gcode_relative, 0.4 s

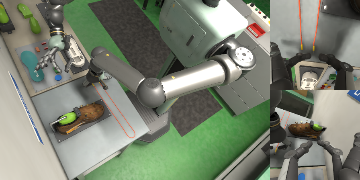R 594 -179 1031, 25 85 -47, 88 0 48, 13, tips 0 -16 145, 23 103 129, 0 14 147, -23 103 129. L 462 -147 854, 2 -18 -98, 100 10 0, 17, tips 0 18 129, 23 -101 131, 0 -17 130, -23 -101 131. Base. Camera 713 323 1779, -41 -30 -86, -82 54 20

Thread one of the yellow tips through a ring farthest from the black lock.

T1 G91 G1 X0.0 Y0.0 Z0.0 A0.0 B0.0 C0.0 S13.3
T2 G91 G1 X-6.5 Y4.6 Z-22.4 A0.3 B-0.2 C0.8 S17.4
